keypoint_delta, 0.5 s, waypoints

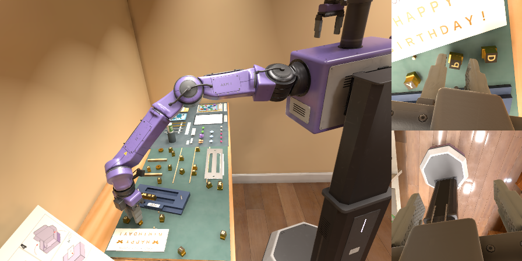R 580 231 1166, 0 100 0, 96 0 27, 94. L -295 668 584, 0 100 0, -82 0 58, 28. Base. Camera 729, -6 50 86, 99 11 0

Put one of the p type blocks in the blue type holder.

R500500500 L500522500500501500500501500 B500500500
